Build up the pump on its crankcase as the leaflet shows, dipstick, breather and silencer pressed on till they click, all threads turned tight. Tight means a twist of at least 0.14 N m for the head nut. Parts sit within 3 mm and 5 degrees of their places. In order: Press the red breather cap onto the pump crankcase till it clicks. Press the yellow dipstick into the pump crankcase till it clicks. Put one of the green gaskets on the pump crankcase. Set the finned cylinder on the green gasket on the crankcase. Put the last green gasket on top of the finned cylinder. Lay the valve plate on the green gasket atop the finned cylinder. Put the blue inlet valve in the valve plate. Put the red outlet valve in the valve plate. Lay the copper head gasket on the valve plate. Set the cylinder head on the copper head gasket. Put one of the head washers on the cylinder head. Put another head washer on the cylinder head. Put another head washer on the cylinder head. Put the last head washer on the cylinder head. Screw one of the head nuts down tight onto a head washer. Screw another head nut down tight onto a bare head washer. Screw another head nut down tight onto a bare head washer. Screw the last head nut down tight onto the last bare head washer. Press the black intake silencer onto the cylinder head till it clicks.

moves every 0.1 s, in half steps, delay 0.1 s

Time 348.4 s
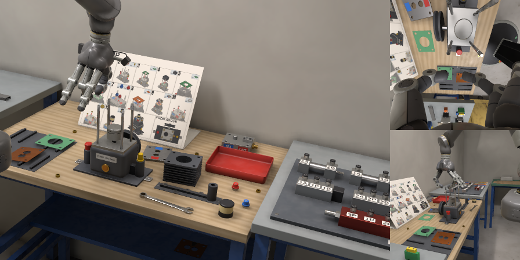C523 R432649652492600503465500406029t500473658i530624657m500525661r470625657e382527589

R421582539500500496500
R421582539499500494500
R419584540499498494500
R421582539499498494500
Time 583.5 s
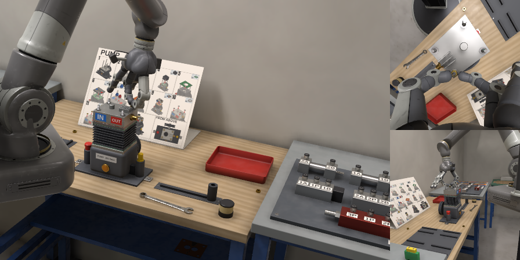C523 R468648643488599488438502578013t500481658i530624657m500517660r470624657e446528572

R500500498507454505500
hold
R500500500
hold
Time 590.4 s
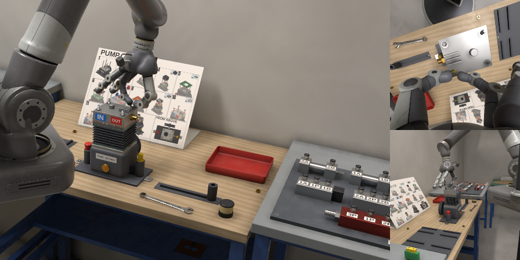C523 R468648643488599488423498564006t500484658i530624657m500513660r470622659e447528572

Rt500500499m500498499
Rt500503498i500497503m500495497r500500499
Rt500505497i500493506m500494495r500496503
Ri500493506m500493495r500493506
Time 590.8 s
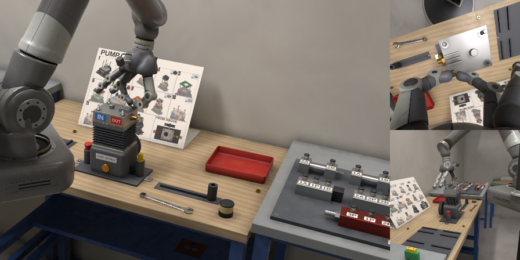C523 R468648643488599488423498564006t500483658i530623658m500512661r470620661e447528572

R500500500500508500500t500506497i500492506m500492495r500494505
R500500500495542494500i500492506m500492496r500495503
R500500500489578491500i500492506r500496503
R500500502487596489500i500492505r500498501
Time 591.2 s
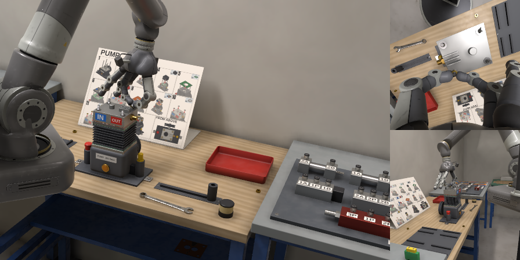C523 R468648643488599489439502579006t500483658i530613666m500512660r470609670e445528573

R500500500489598489500i500492505
R500500500489596487500i500492505
R500500500489598487500i500492505r500496502
R500502500489598489500i500494503r500494503
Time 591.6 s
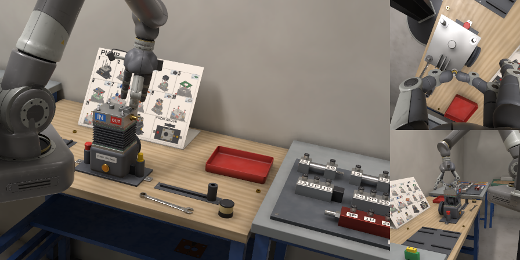C523 R468648643488599488510513599005t500483658i530603672m500512660r470608670e442527574

R500502500489598489500i500497501r500494503
R500502500487598489500i500498501r500494503
R500502500487598487500i500497501r500494503
R500502500489598487500
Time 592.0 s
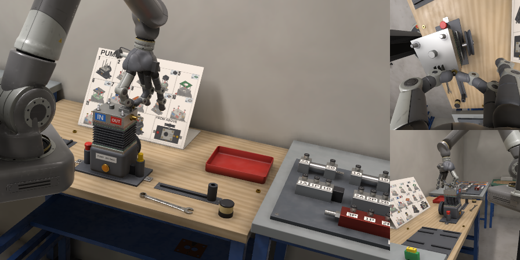C523 R468648643488599488575517564005t500483658i530599675m500512660r470600674e439527576

R500502500489598487500r500495502
R500500500489598489500i500498501
R500500500489598489500
R500500500487598487500
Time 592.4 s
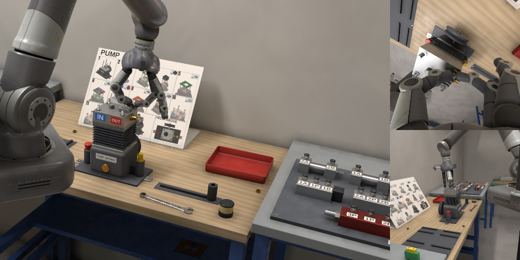C523 R468648643488599488599511493005t500483658i530595676m500512660r470595676e436527578

R500500500487598487500
R500502500487600489500
R500500500489602487500
R500500500487604487500
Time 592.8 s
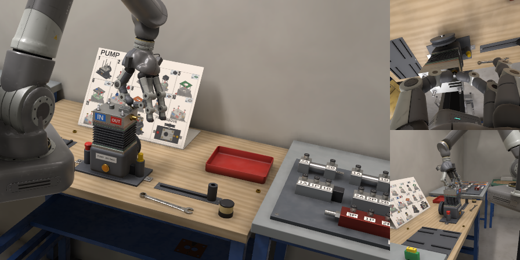C523 R468648643488598487567499426005t500484658i530594677m500513661r470595676e433527579

R500500500487602487500
R500502500487602487500
R500500500489586489500
R498502500495546494500
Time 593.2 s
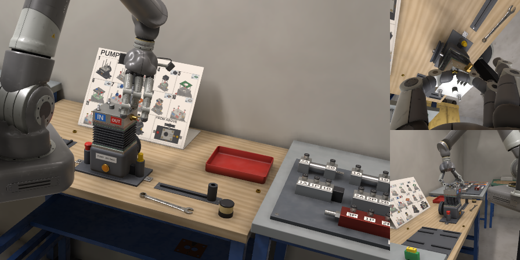C523 R468648643488598487496487401005t500484658i530594677m500513661r470595676e430527581

hold
R500502498500500500500
hold
Rt500503499m500494497
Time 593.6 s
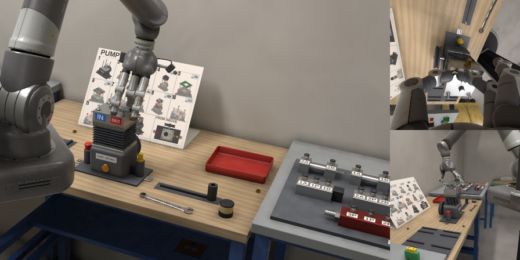C523 R468648643488598487484486402005t500484658i530594677m500513661r470595676e430527581

R500502500500496500500t500501500m500499500
R500502500502480504500t500499500m500501500
R500502500507442507500t500497500m500503500
R500502498511410511500t500496500m500504500
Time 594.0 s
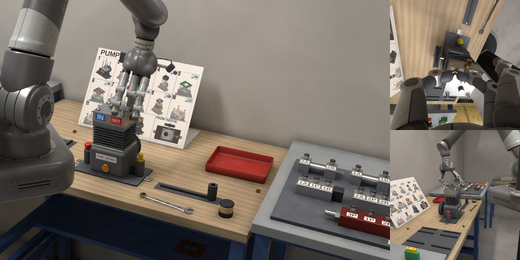C523 R468648643488598487495486401006t500484658i530594677m500513661r470595676e431527581

R502502498513400513500t500498500
R502500500513400513500t500499500
R502500502513398511500i500511494r500511494
R500500502513400511500i500519490m500500499r500517491
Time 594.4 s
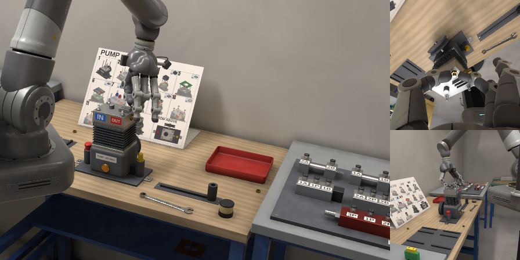C523 R468648643488599487565498424012t500481658i530595677m500517661r470595676e434527579

R500500500513400513500i500523486r500517490
R502500500511400513500r500515490
R500500500511400513500i500510492r500513490
R498500502513402513500i500508493r500510492
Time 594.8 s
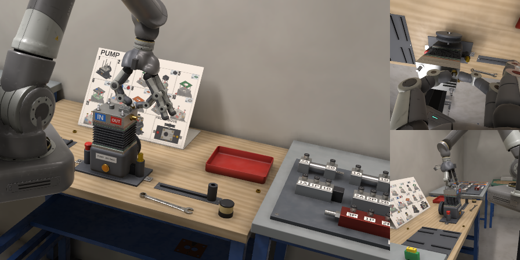C523 R468648643489599488599510492012t500481658i530617664m500517660r470616664e437527578

R500500500513402513500i500505496r500506495
R500498500511400511500i500504496
R500500500511400511500r500502499
R500500500513400513500
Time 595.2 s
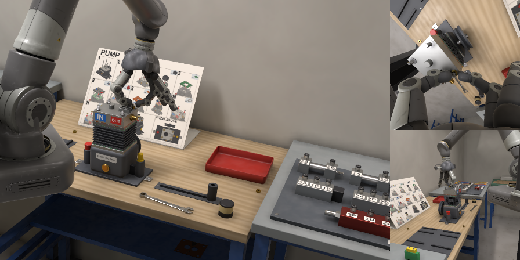C523 R468648643489599488576516564012t500481658i530623659m500517660r470624657e440527576

R500500500513402513500
R500502498511414511500
R498502500505450506500
hold
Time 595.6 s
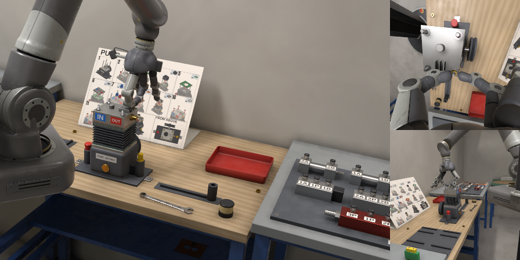C523 R468648643488599489518513597012t500482657i530625657m500517660r470625657e442528574

hold
Rt500501501m500498500
Rt500504501m500495500
hold
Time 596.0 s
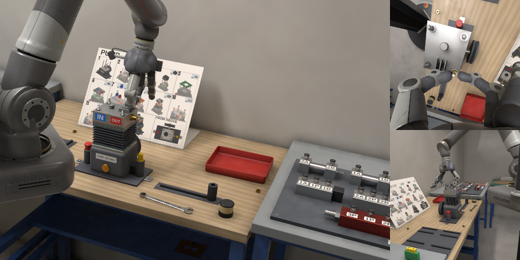C523 R468648643488599488516514598009t500483658i530625657m500515660r470625657e442528575

Rt500499500m500495500
Rm500495500
Rt500501499i500499501m500498499
Rt500504498i500495504m500496497r500497502
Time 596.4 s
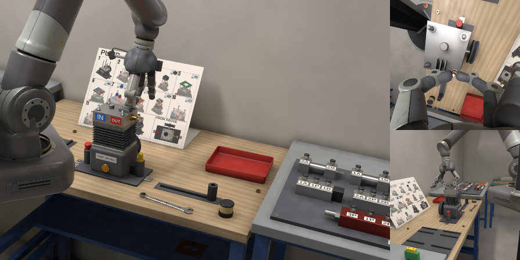C523 R468648643488599488516514598006t500482658i530624657m500511661r470625657e442528575

Rt500506498i500493506m500494496r500493506
Ri500492506m500493496r500493506
R502502500498532496500i500492506r500492506
R502502500491574491500i500492506m500493495r500492506
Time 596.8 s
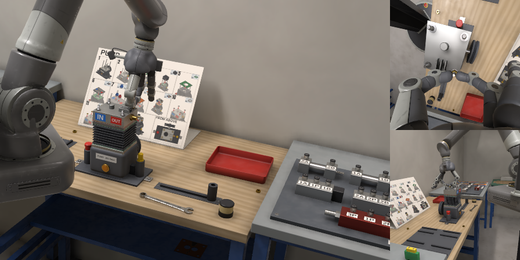C523 R468648643488599488525514596006t500483658i530616664m500512660r470617664e442528575

R502502500489598487500i500492505r500492506
R502502500489604487500i500492505r500492505
R502502500489604487500i500492505r500492505
R500502500487604487500i500492505r500493504
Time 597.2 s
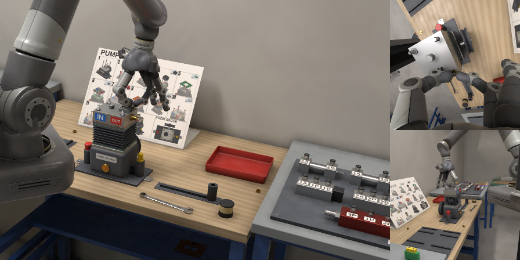C523 R468648643489599488585516550006t500483658i530606670m500512660r470606671e439527576

R500502500487602487500i500492504m500493496r500493504
R500500498489602489500i500492504
R500500498489602487500
R500500500487602487500i500496502r500497501
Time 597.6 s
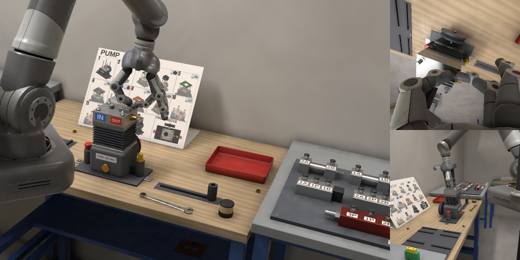C523 R468648643489599488596508474006t500483658i530597675m500512660r470600674e435527578

R500500500487602487500
R500500500487602487500r500497501
R500500500489602487500r500497501
R500500500491578491500
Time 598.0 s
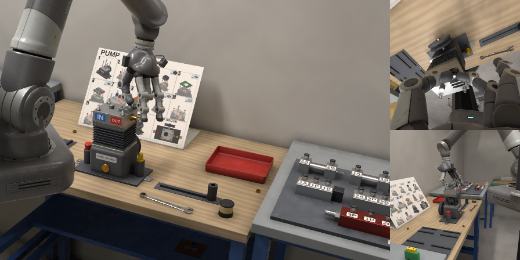C523 R468648643488599488550495413006t500484658i530595676m500513660r470596676e432527580

R500500500496536496500
hold
hold
R500500500500498500500t500503498m500494496
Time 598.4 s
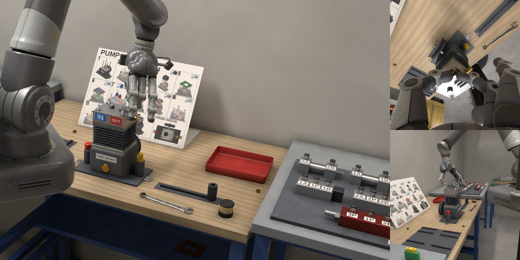C523 R468648643488599488535493407006t500484658i530595676m500513660r470595676e432527580

R500500500500490500500t500501500m500498499
R500502500504460504500t500499500m500501500
R500502500509428509500t500497500m500502500
R500500500511414511500t500496500m500504500
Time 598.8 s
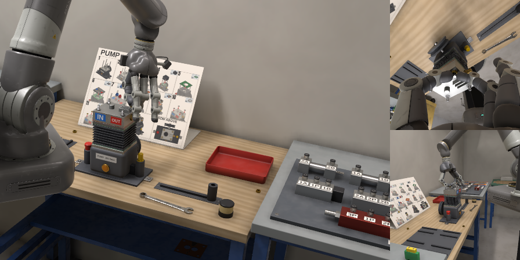C523 R468648643489599487561497421008t500483658i530595676m500514660r470595676e433527580

R502500500511412511500t500495500m500505500
R500500500511412511500i500514492m500505500r500514493
R500500500511418507500t500498500i500517491r500520489
R500502498516450495500i500517490r500519488
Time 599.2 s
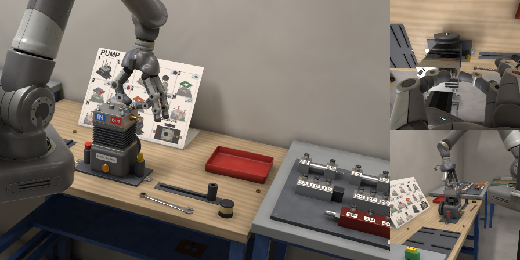C523 R468649643489599488597507475017t500479658i530606671m500519660r470607670e435527578

R498504496519484484500i500514490r500515489
R496504496517498484500i500513490r500511492
R498504500511500489500r500507494
R500504502i500506496r500503497
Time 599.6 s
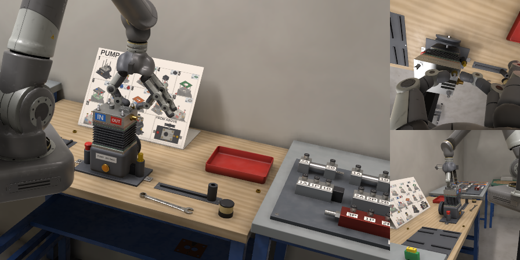C523 R468650643500600499599500484018t500478658i530622659m500520660r470623658e431524571

R500504500r500502498
Rr500505496
hold
Ri500502498r500502498
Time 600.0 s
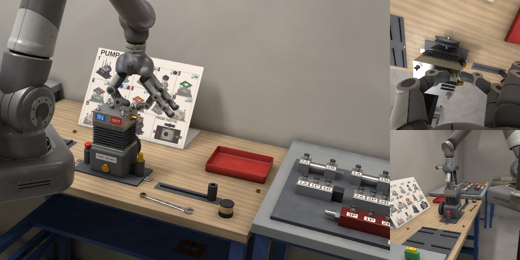C523 R468650643500600500599500483018t500478657i530623659m500520660r470624657e431524571

hold
hold
Rt500500501
R500504498
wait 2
Rt500504501i500502498m500495500
hold
Rm500499499
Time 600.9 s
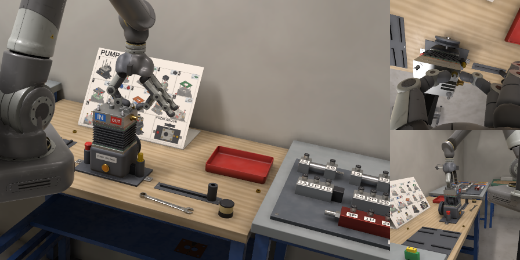C523 R468650643500600500599500483014t500481658i530622659m500519661r470624657e431524571

R500504500t500499500m500498498
Rt500506496i500500499m500484491r500497502
Rt500514491i500497502m500471482r500493506
Rt500521487i500494505m500463473r500492506
Ri500494504r500492506
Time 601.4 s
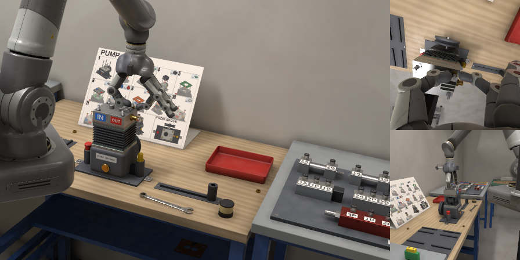C523 R468650643500600500599500483012t500482657i530617664m500517660r470620661e431524571

R498500500500512500500t500521487i500495503r500492506
R498498500500534500500i500497502r500492505
R498496500500548500500i500500499r500492505
R500494500500552500500i500502499r500492505
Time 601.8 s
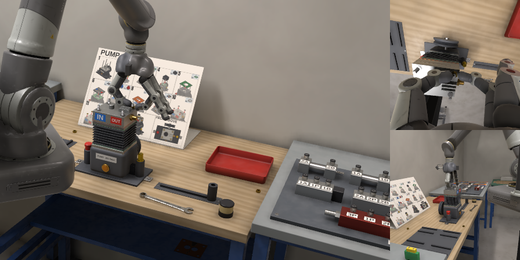C523 R468650642501600500594499467011t500483657i530606672m500517661r470609668e430523571

R500494500500554500500r500492505
R498494498500556500500m500464472r500492505
R498496496500556502500t500521485m500464471r500493504
R493496495500556502500i500501499
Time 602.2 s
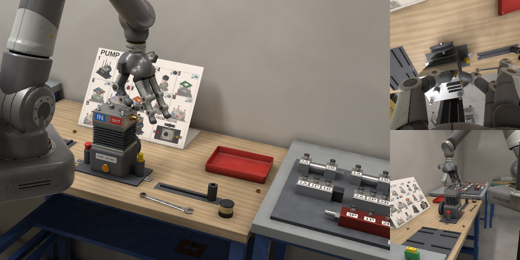C523 R469649643501600500574499432011t500483657i530607671m500517662r470600674e429523572

R491496495500544502500t500520486r500498501
Rr500499500
Rr500499500
Rr500499500
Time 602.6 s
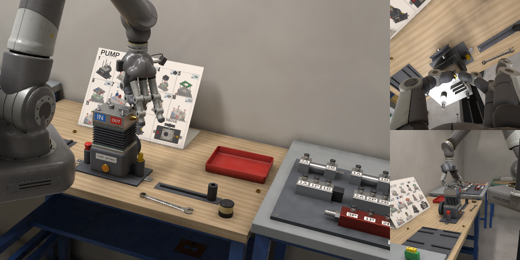C523 R470649643501600500555500417010t500484657i530603673m500517662r470596676e429524572

Rm500464471r500498500
hold
Rt500512492i500503498m500476484r500500501
Rt500502499i500501500m500495498r500501500
Rt500499500m500501500r500501500
Rt500497500m500503500
Rt500496499i500500501m500504499
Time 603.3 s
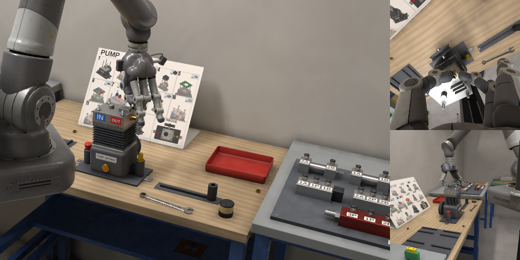C523 R469649643501600500555500417011t500483658i530603673m500518662r470595676e429523572

R489498495498500500500t500496499i500498501m500504499
Rt500497500i500507495r500511494
R502500500500500500500i500514491m500500499r500517490
Ri500513491r500516490
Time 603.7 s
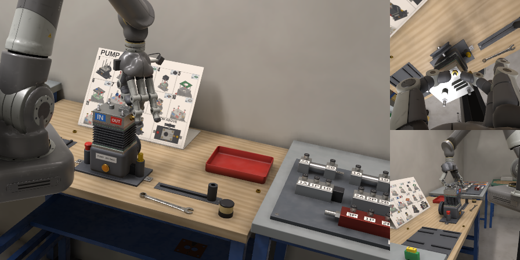C523 R468649643500600499555499416019t500479657i530602674m500522661r470601673e428523572

Rt500499501i500516488r500516489
Ri500511492r500512491
Rr500509493
Ri500505496r500505496
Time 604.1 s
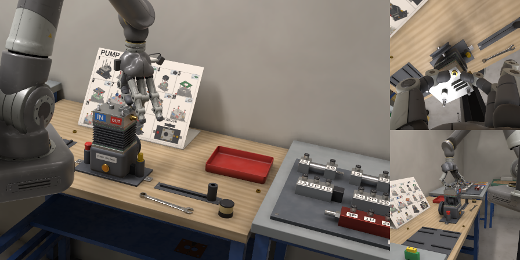C523 R468649642500600499555499416019t500478658i530617664m500521661r470620661e428523572

Ri500506495m500499499r500503497
R500500500500498500500i500506495
R500500500500482500500m500499500r500501499
R502500500500446500500
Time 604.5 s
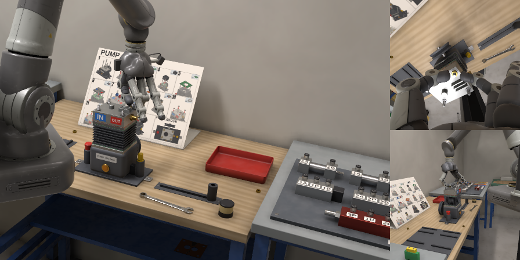C523 R468649642500600499557499418019t500478658i530623658m500520660r470624657e428523572

R502498502500420500500
R502498502500410500500
R500500500500422500500
R500506498500460500500
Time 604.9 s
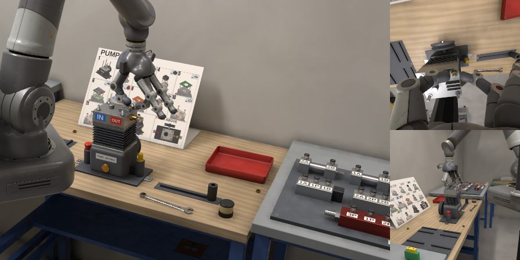C523 R468649643501600500593499463019t500478658i530625657m500520660r470625657e430523571

R500510500500490500500
R500508500
R500504500
hold
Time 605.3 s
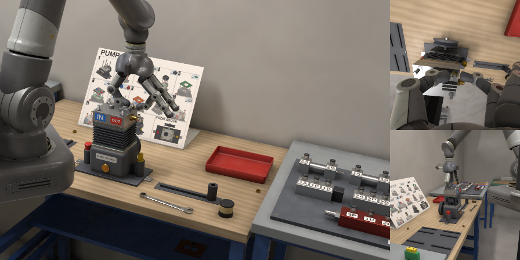C523 R468650643501600500596499473018t500479657i530625657m500520660r470625657e430523571

hold
Rt500504501m500495500
hold
Rm500495500
Rt500503500m500500499
R500504500500500500500t500504497i500499501m500488493r500498502
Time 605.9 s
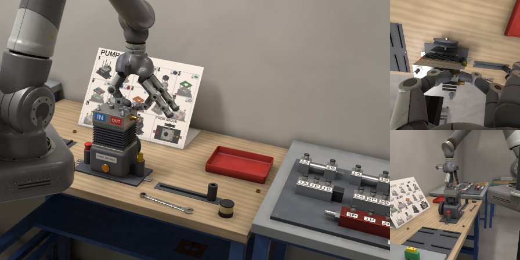C523 R468650643501600500596499473012t500482658i530625657m500518661r470625657e430523571

Rt500512492i500495504m500475484r500493506
Rt500519487i500492507m500465473r500493506
Rt500520487i500493506m500465473r500492506
R500502500500508500500i500492506m500464473r500492506
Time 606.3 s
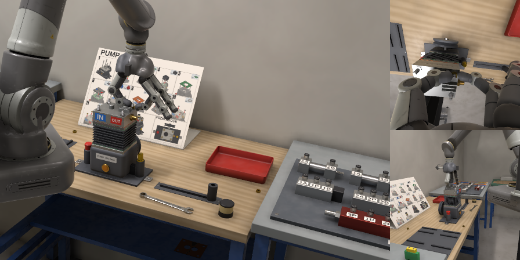C523 R468650643501600500596499473011t500483657i530618663m500517660r470617663e430524571

R500498498500526500500t500520487i500491506r500492506
R500494498500542500500i500493505r500492505
R498492500500548500500t500521486i500492505r500492505
R498492500500548500500i500492505r500492505
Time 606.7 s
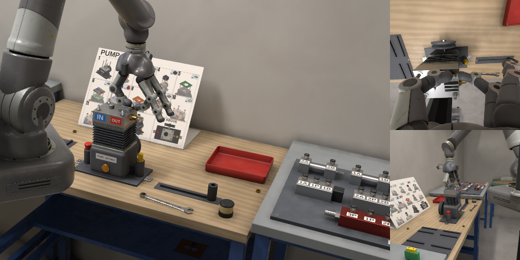C523 R468649643501600500586499450011t500483657i530609670m500517662r470607670e429523571

R498494498500550502500m500464471r500492505
R496494496500550502500i500495503r500492504
R493494495500550500500t500520486i500496502m500463469r500495502
R491496495498542500500r500497501
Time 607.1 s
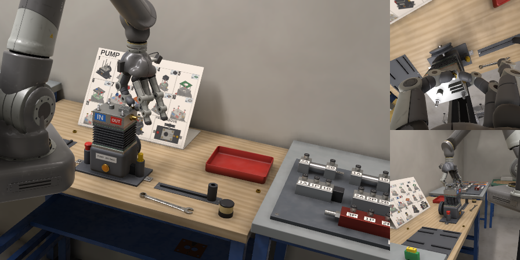C523 R469649643501600500564499423011t500483657i530601674m500518663r470598675e429523572

R491496493498526502500r500497501
Ri500498501m500463469
Ri500498501r500498501
hold
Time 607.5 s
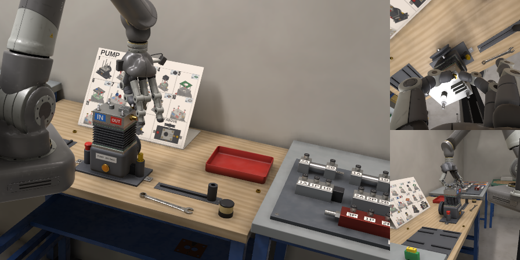C523 R469649643501600500556499417012t500483658i530597676m500518663r470595676e429524572

Ri500498500
Rt500513492i500499500m500475484
Rt500502499i500501500m500495498
Rt500499500m500501500
R487496493t500497500i500501500m500503500
Rt500495500m500507501
